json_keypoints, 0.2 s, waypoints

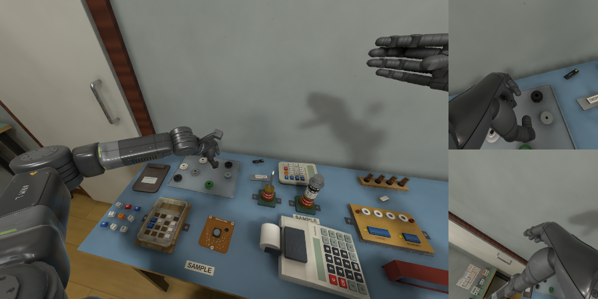R 461 -113 505, -19 98 -3, 98 19 -1, 96, tips 15 -12 123, 21 106 124, 4 106 125, -13 107 122, -28 104 102. L 550 238 86, 11 -37 -92, -95 -31 1, 26, tips 16 -19 106, 16 -76 107, 6 -44 74, -10 -41 66, -21 -39 60. Camera 103 31 567, 70 28 -65, 36 -93 -2
{"right": {"points": [484.7, -230.6, 508.8, 404.4, -124.2, 505.6, 518.2, -101.6, 504.5], "thumb": [14.9, -12.0, 123.1], "index": [21.1, 105.6, 124.2], "middle": [3.9, 106.3, 125.3], "ring": [-12.5, 106.7, 121.6], "little": [-28.1, 104.3, 102.2]}, "left": {"points": [536.0, 282.7, 196.4, 527.8, 231.3, 85.9, 571.6, 245.7, 85.6], "thumb": [16.4, -18.6, 106.3], "index": [16.2, -75.7, 107.2], "middle": [6.4, -43.6, 74.0], "ring": [-9.8, -40.5, 66.0], "little": [-21.4, -39.1, 59.5]}}

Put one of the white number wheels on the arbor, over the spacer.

{"right": {"points": [484.7, -230.7, 508.7, 404.4, -124.4, 505.5, 518.1, -101.8, 504.5]}, "left": {"points": [546.7, 333.3, 188.6, 542.8, 280.8, 78.3, 585.7, 298.2, 78.2], "thumb": [16.4, -18.1, 106.3], "index": [15.9, -75.7, 107.1], "middle": [6.4, -44.0, 74.2], "ring": [-9.8, -40.2, 65.7], "little": [-21.2, -39.2, 59.6]}}
